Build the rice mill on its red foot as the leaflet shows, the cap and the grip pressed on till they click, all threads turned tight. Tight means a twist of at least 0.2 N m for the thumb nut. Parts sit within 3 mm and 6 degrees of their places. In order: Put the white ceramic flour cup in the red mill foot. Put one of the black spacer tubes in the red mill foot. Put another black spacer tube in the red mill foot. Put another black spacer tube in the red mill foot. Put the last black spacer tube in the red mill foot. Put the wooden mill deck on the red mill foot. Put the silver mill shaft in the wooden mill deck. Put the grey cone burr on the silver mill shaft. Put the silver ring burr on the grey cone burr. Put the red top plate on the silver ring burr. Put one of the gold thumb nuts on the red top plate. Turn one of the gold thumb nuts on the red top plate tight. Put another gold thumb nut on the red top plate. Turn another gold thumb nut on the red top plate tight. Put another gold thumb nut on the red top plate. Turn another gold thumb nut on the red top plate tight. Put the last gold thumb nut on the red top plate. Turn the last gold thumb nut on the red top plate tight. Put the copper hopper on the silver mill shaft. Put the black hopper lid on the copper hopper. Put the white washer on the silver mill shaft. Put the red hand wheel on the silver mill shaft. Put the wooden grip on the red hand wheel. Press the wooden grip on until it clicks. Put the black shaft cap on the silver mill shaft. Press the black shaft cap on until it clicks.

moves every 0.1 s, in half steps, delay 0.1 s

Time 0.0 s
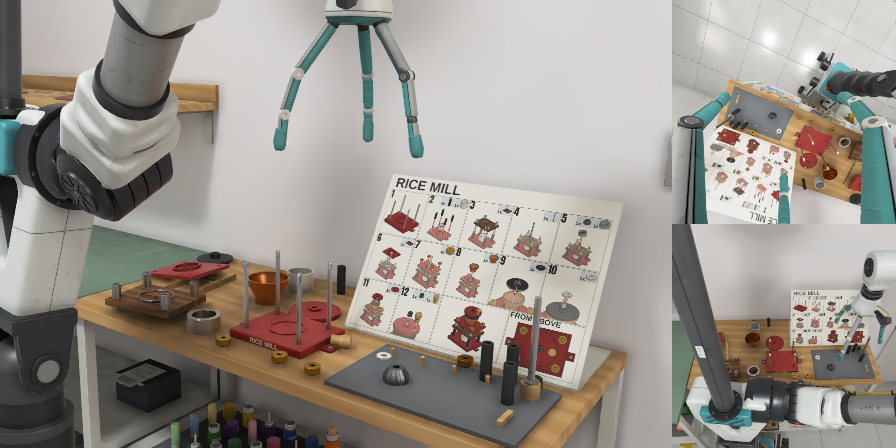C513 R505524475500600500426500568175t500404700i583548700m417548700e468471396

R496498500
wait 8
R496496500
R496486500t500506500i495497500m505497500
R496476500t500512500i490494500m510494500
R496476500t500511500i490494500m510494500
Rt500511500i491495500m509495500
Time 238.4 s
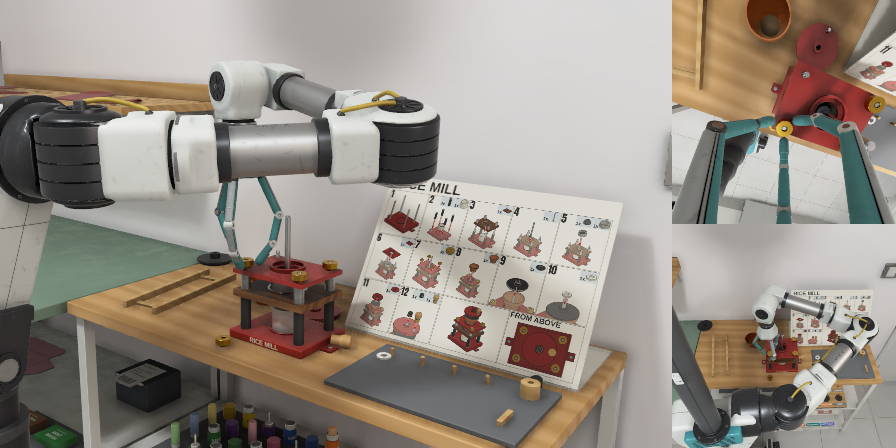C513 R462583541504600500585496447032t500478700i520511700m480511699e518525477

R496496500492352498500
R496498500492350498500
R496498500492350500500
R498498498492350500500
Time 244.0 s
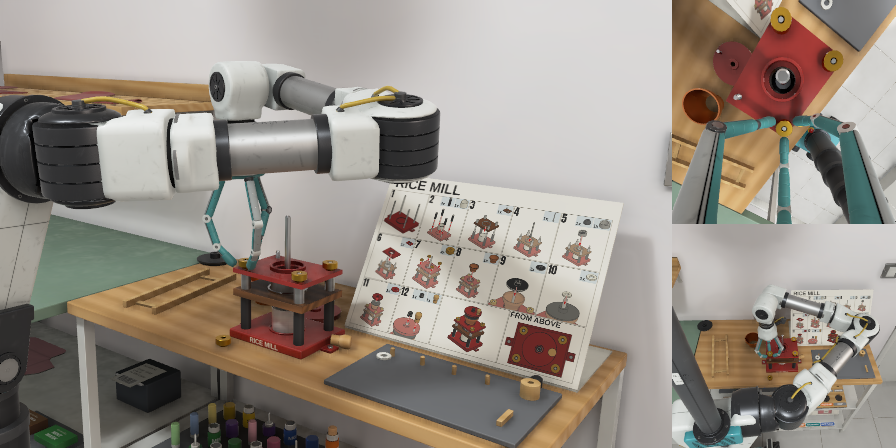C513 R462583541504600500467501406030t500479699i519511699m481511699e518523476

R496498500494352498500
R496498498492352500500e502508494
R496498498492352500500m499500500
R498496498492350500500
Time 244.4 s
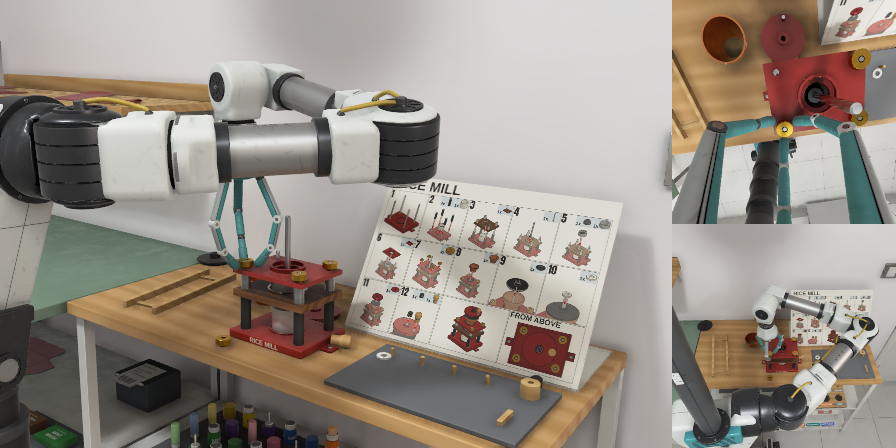C513 R462583541504600500547498412031t500478700i519511699m481511700e518524477

R498496500494350500500e502504490
R498498500494350500500
R496498500494350500500
R496498500492350498500
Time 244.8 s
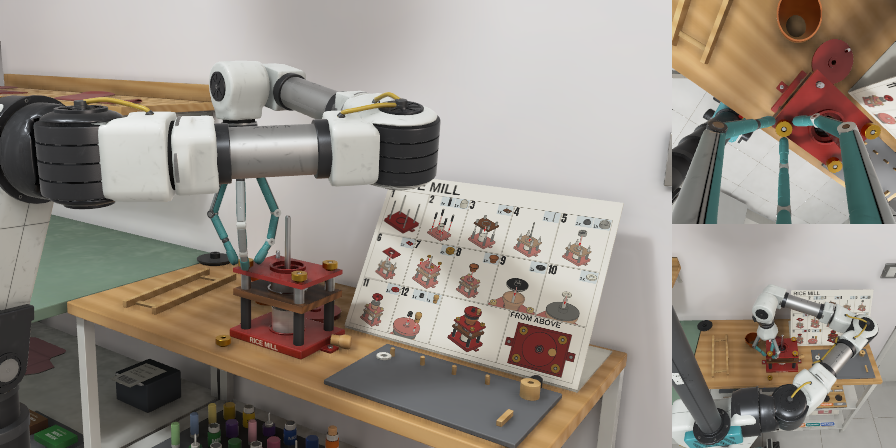C513 R463583541504600500597496475032t500478700i519511699m480511700e518525477

R496498500492352498500
R496498500492352500500e502504494
R496498498492352500500
R498498498494350500500
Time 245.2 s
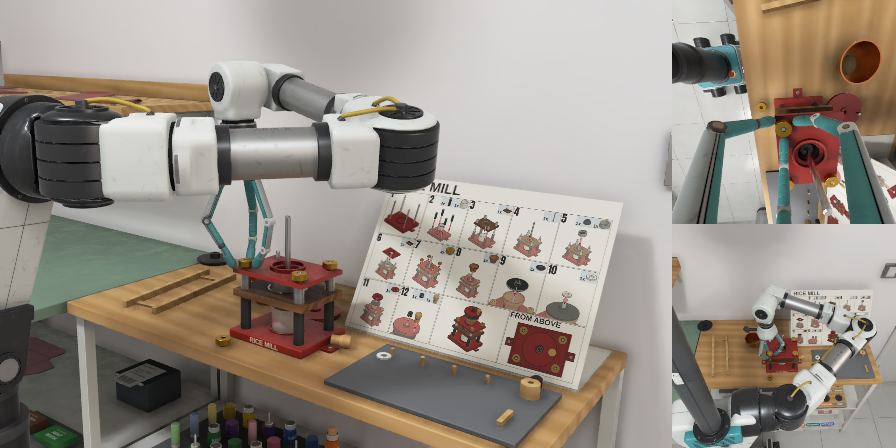C513 R462583541505600499584496554032t500478700i519511699m480511700e518526478

R498498498494350500500
R498498500494350500500t500503500i498499500m503499500
R496498500492352498500t500506500i496497500m505497500e504504492
R496498500492356498500m505497500
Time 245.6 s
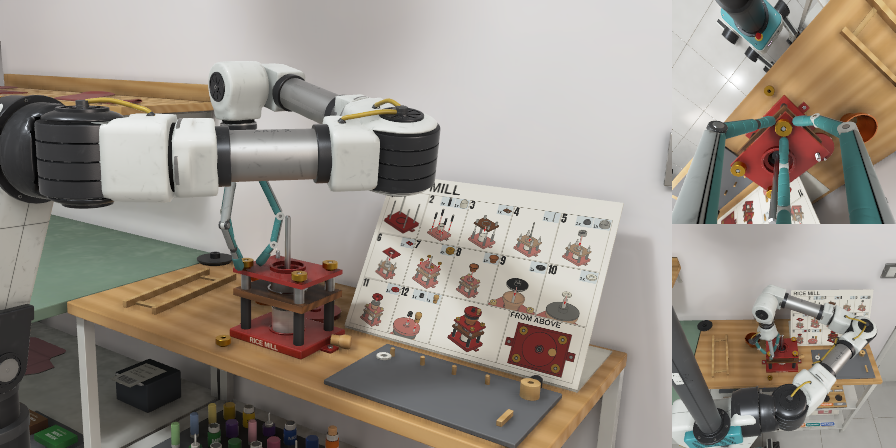C513 R463583541505600500517499599028t500480700i518511699m482511700e518527477

R496496500494392498500t500502499i499499499m502499499
Rt500506497i493496497m508496497
R498498500498474500500t500512496i486492495m515492494
R498498500500492500500t500513496i485490494m516491494
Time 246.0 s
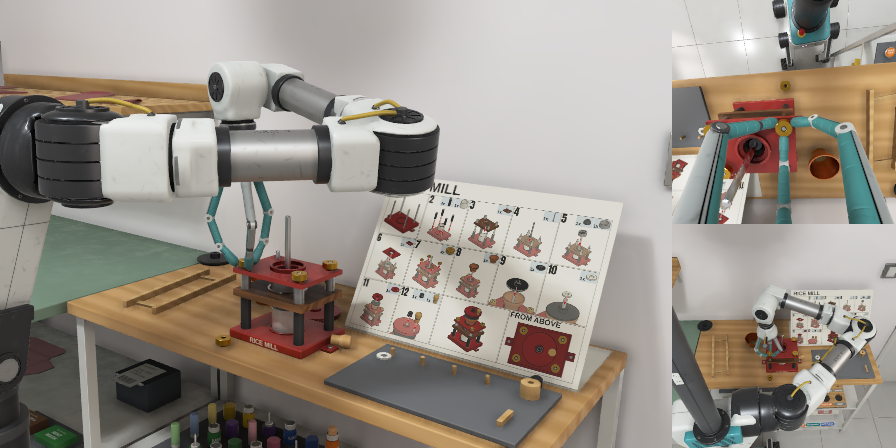C513 R463583541505600500462502592021t500483699i515509699m486508699e518527478

Rt500513496i485490494
Ri485489494m515491494
Rm515491494
R496496500502520500500t500514495i484488493m516491493
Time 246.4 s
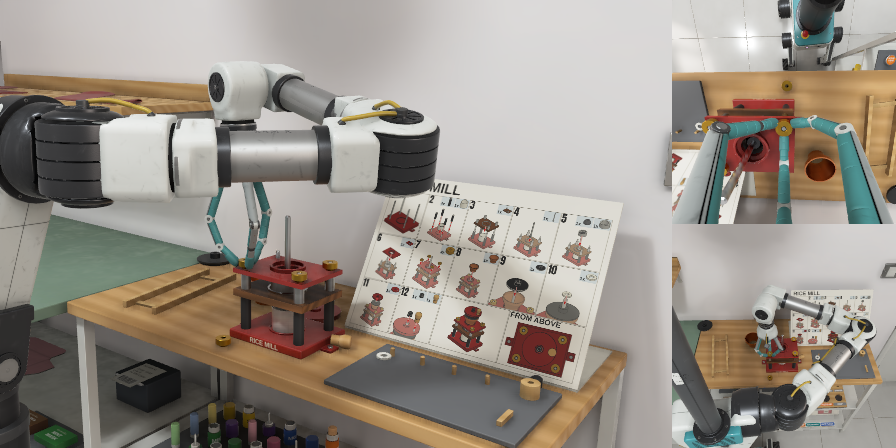C513 R463583541505600500460502592019t500484699i514509698m487508699e518527478

R496496498504562500500
R496496498506602500500i483488493m517490493
R496496498506630500500t500515495m516488493e502494490
R496496498506640500500i482489493
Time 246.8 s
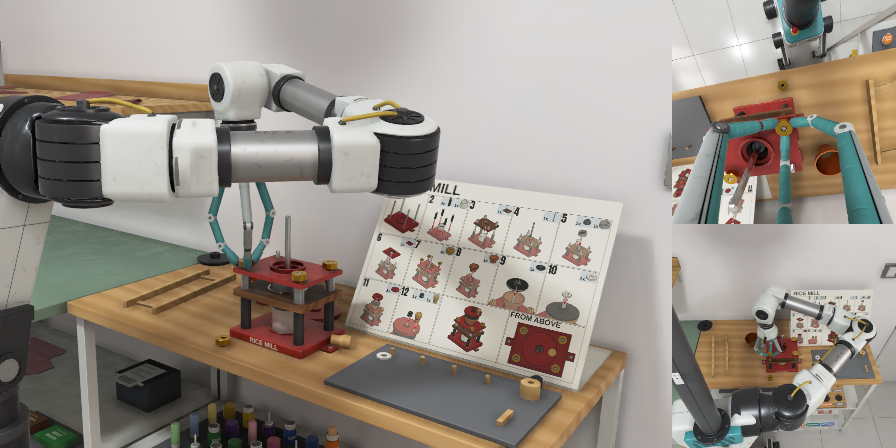C513 R463583541505600500494500600019t500484699i515508698m488509698e518527477

R496496498506644500500t500514495
R496498498506644500500
R496498498508644500500e501494488
R494496498508644500500i481489492m515487493
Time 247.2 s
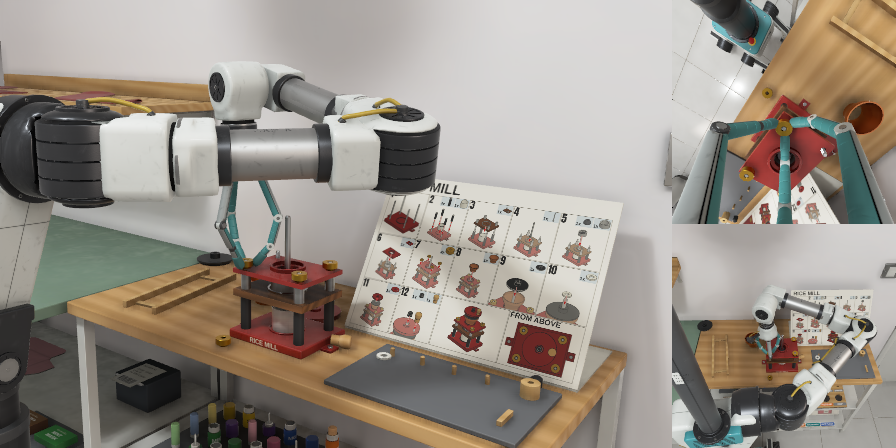C513 R463583541505600499566497575019t500484698i515508699m488509698e518526477

R494496498508644500500
R494496500508644500500
R496496500508644500500e501492488
R494496500506638500500
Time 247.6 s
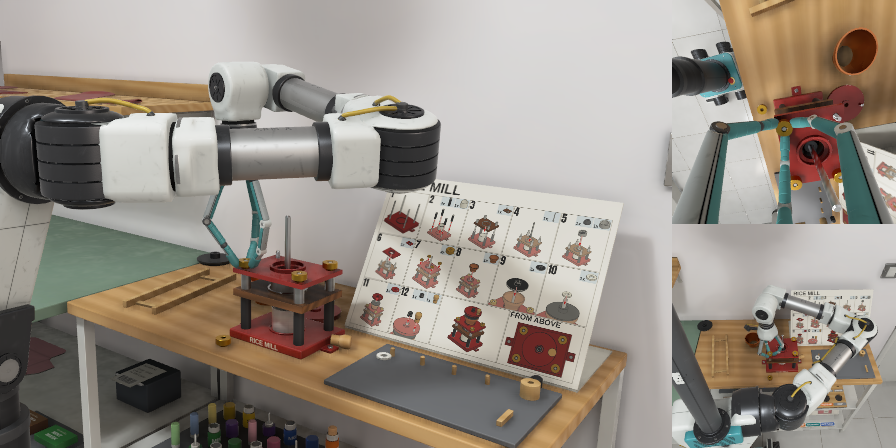C513 R462583541505600500600495504019t500484698i514508699m487509698e518525477

R496496500506626500500
R496496500506614500500m515486493
R496496500506608500500
R496496500506604500500
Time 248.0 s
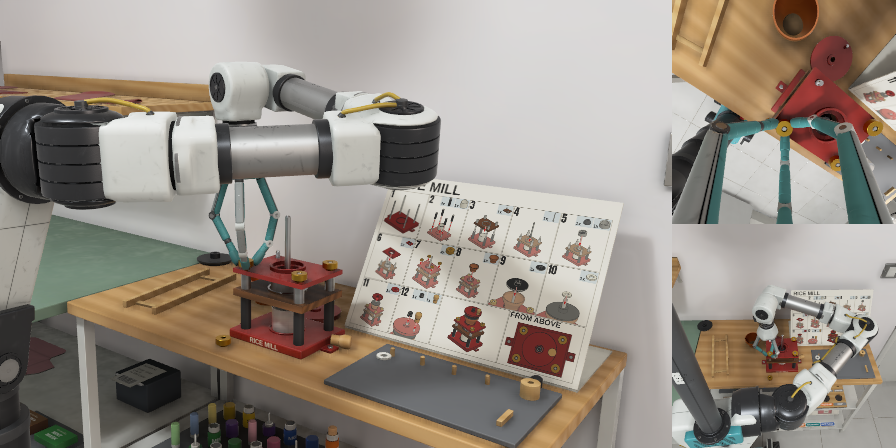C513 R462583541504600500579496439019t500484698i514508699m487509698e518524477

R496496500506602500500e500494490
R496496500504602500500
R496496500504602498500
R496496500504602500500
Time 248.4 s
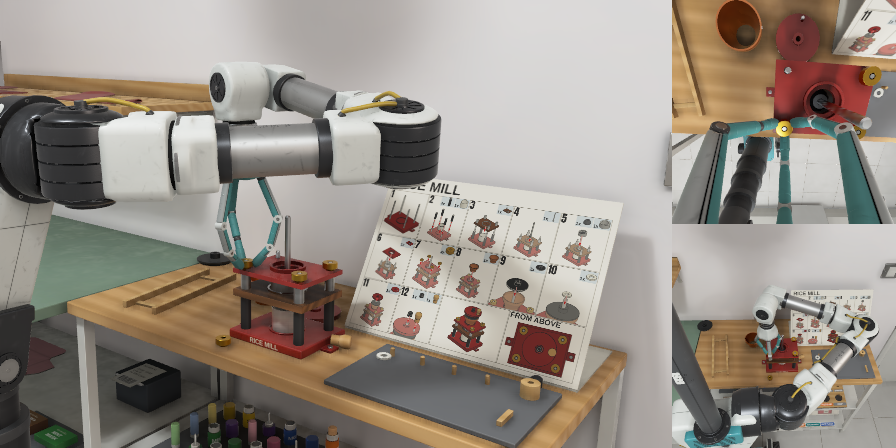C513 R462583541504600500534499406019t500484698i515508699m487509698e518524476

R496496500506602498500t500513496m514485493
R496496500506602500500e500494490
R496496502506602498500
R496496502504602500500
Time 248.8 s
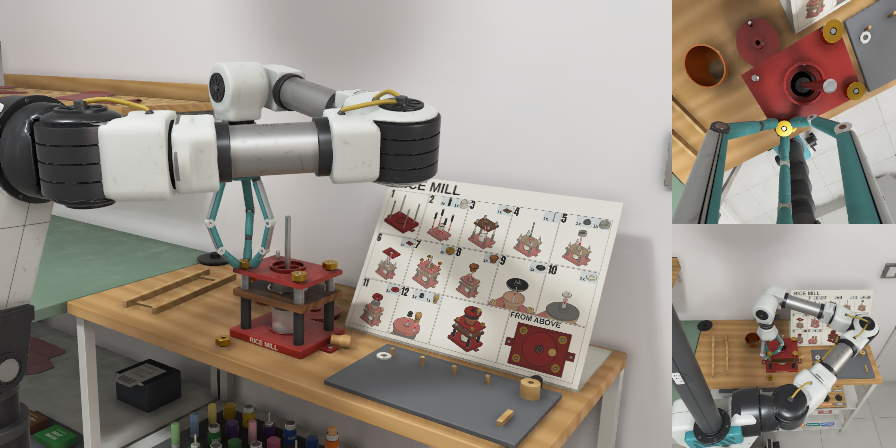C513 R462583541504600500478501402019t500484698i515507699m488509698e518523476

R496496502504602500500i480491492m513485494
R498496502504602500500
R498496500506602500500i478493492m511483494e500494490
R496498498500488500500t501514496m509482494
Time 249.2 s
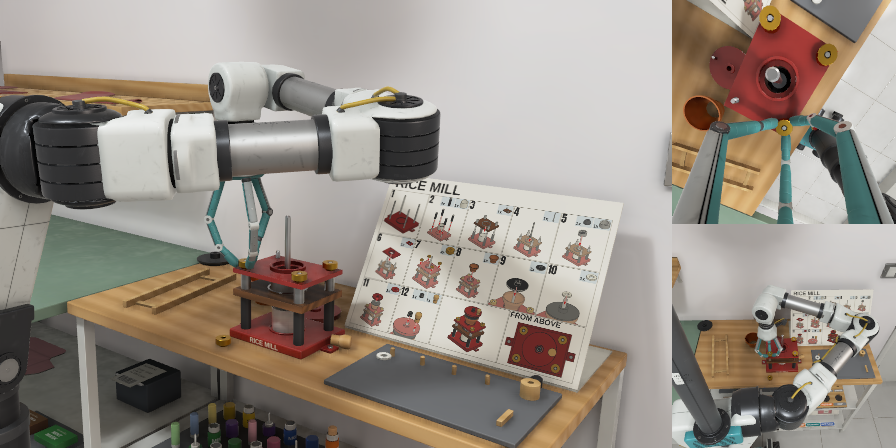C513 R462583541504600500430503429019t500484698i516506699m489510698e518522477

Rt501514496i476495492m509481494
R496498496t501513496i476496491m513490494
Rt501513496i476493491m515494495
Rt501513496i478491491m516496495
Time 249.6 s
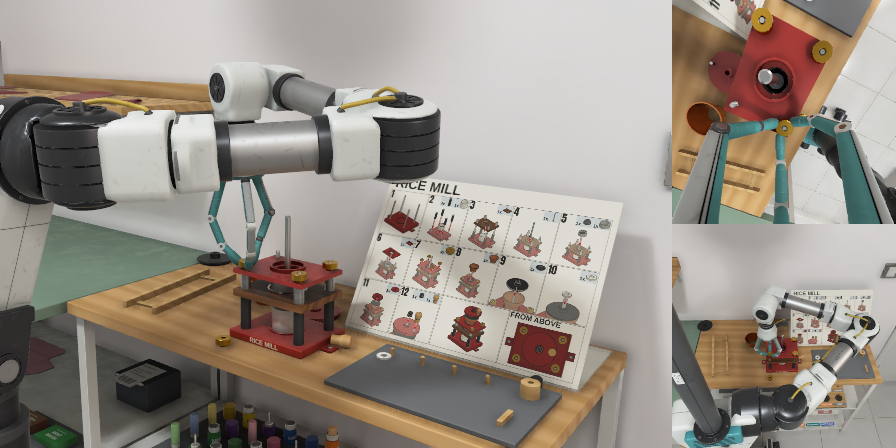C513 R462583541504600500437503423019t500484699i515508699m485501698e518523476

Rt501510497i483493494m512497496
Rt500503499i494497498m504499499
Rt500499500i501500500m499500500
Rt500499500i501501500m499500500
Rt500498500i501501500m498501500
Rt500498500i501501500m498501500
Rt500498500i501501500m498501500
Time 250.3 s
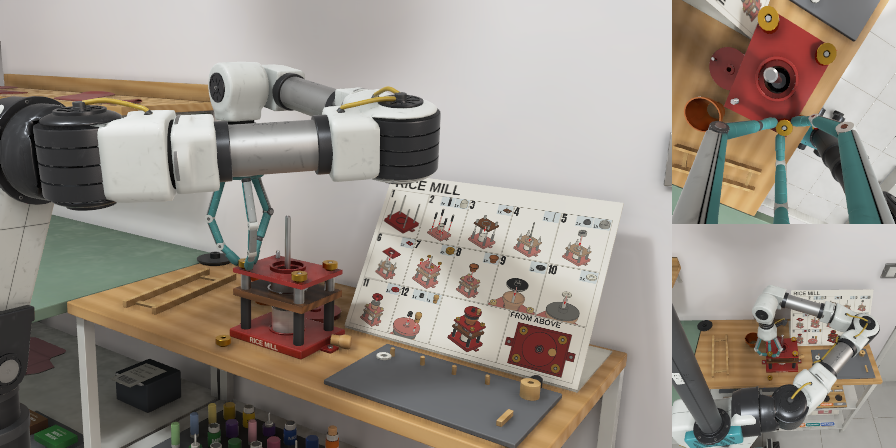C513 R462583541504600500439503421025t500481699i518510699m482503698e518523476

hold
R498498500500496500500t500499500m498504500
R498496498498476498500t500498500i501501500m499506501
R498496498498458498500t500501500i498499500m503504501
R496496498498460498500t500503500i496498500
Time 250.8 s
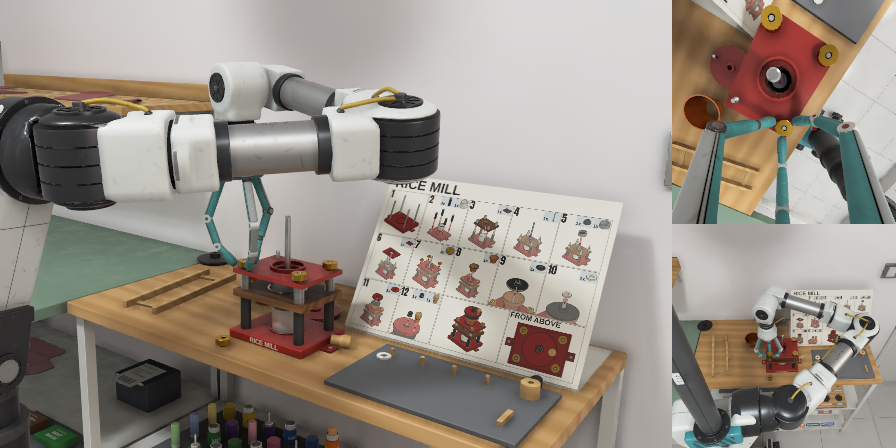C513 R462583541505600500447502415028t500479699i518510699m482509699e518523477

R496496498498474498500t500503501m504499501
Rt500503500
Rt500506498i492495497m509496497
Rt500511495i485491494m515492493
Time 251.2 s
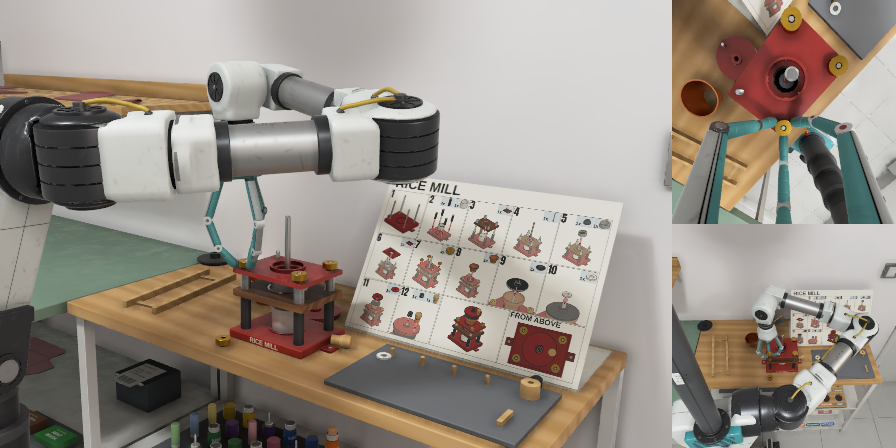C513 R462583540505600499457502410021t500482699i515509699m487508699e518523477

Rt500512496i485491494
Rt500514495i482489493m517490493
Rt500517494i479486491m520488491
hold
Ri480486491
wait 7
Ri481485491m519487492
hold
R496496500502502500500
R496496500502512500500
R494496500502526500500
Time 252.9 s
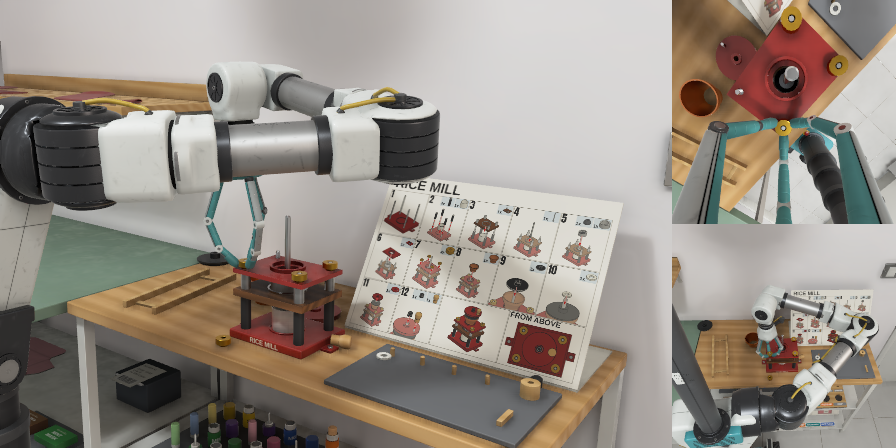C513 R462583540505600500455502411019t500483698i514508698m488507698e518523477

R494496500502536500500
R494496500502540500500
R494496500502542500500i479486490m516486492
R494496500502542500500
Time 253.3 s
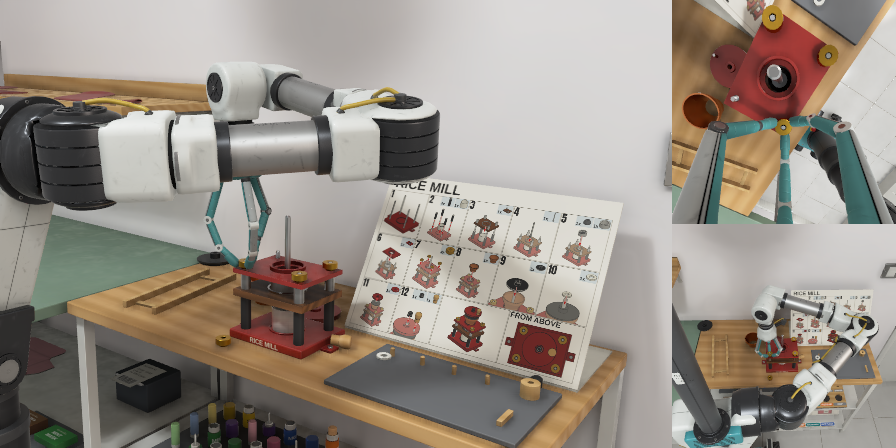C513 R462583541505600500438503422019t500482698i516505699m490508698e518523477

R496496500502542500500t500521493i473487489m516483491
R496496500502542500500t500523491i469487486m518480489
R496496500502542500500t500526490i464487484m520477488
R494496500502540500500m519476488
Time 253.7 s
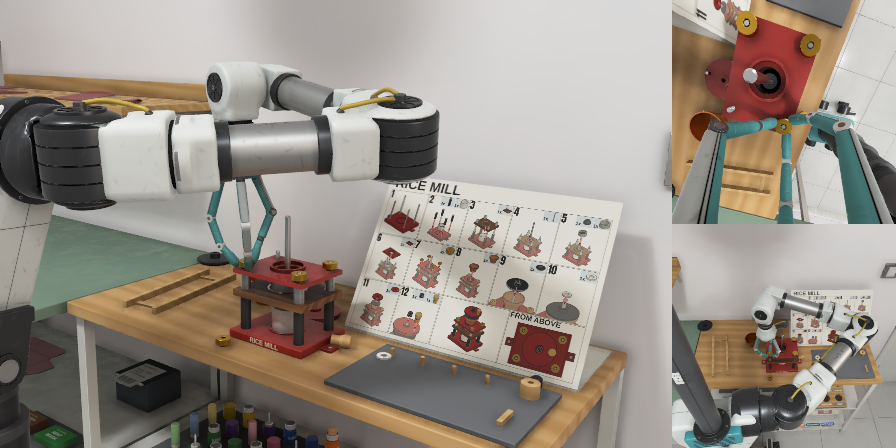C513 R462583541505600500422504438018t500483698i517503698m492509698e518523477

R494496500502534500500t500525490i463489484m517474488e502494490
R494494498502526500500m516474488
R496494498502520500500i462490483m515473488
R496496498500516500500
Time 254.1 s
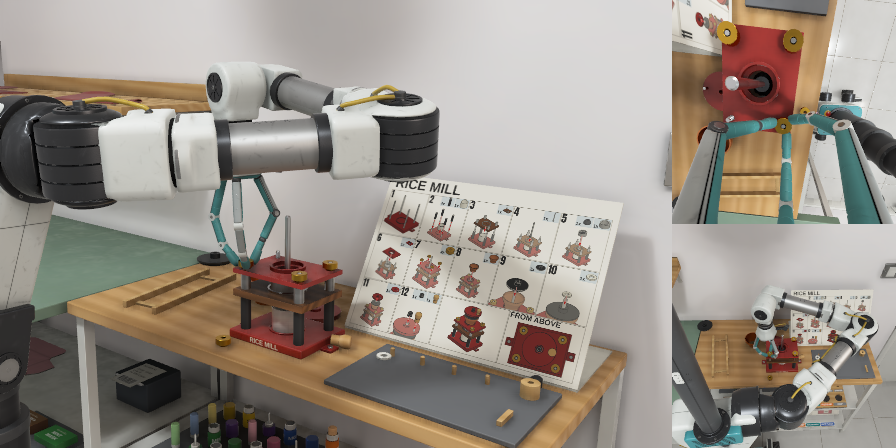C513 R461583541505600500413504451018t500482698i517503698m493509698e518522477

R496496500500516500500t501526490i462492483m514472488
R494496500500516500500
R494494500502516500500t501526490i461493484m513470488
R496498498500496500500
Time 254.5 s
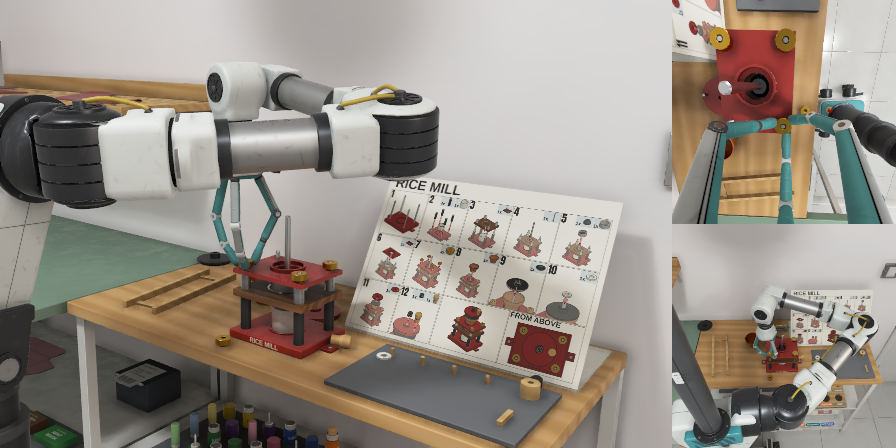C513 R461583541505600500409504458018t500482698i517503698m492509698e518522478

Rt501526490i461494484m513469488
hold
Rt501526490i462491483m521490491
Rt501523491i465487483m524507492
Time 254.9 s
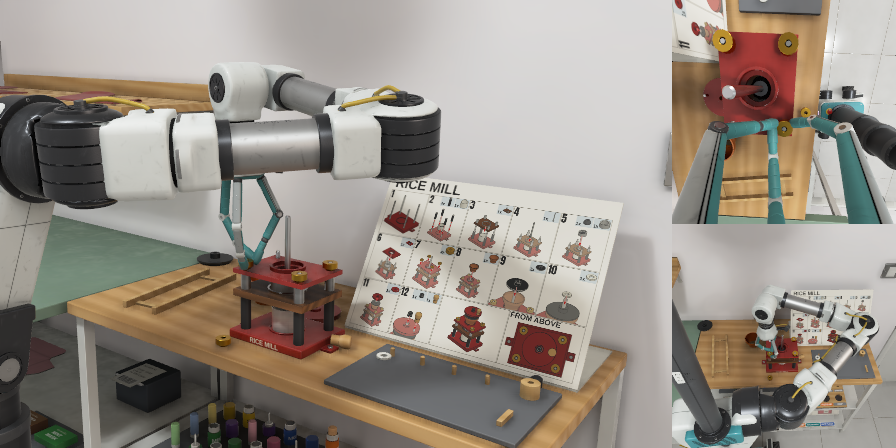C513 R463583541505600500411504455019t500485697i513508698m492485693e518522477

R492496500
hold
Ri466485484m523505492
R490498498t500521492
